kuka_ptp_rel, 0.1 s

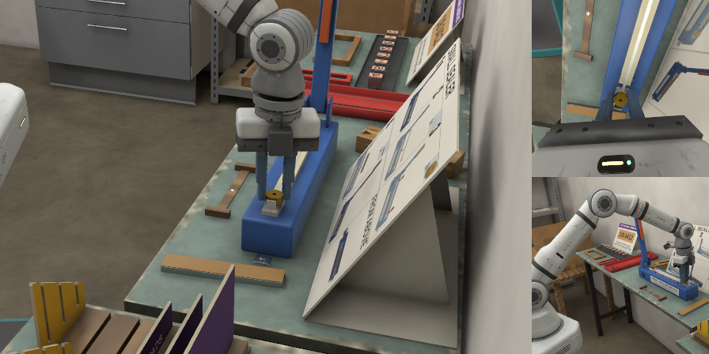R joints 29 44 79 0 58 -119, 618 -303 86, 0 1 -100, 100 1 0, 25. Torso joints 443. Base. Camera 506 -1198 592, 10 88 -47, 100 -9 4

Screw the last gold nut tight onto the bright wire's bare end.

PTP_REL {A1 0.02, A2 0.41, A3 -0.78, A4 -0.01, A5 0.80, A6 12.98}
GRIP(19.6)
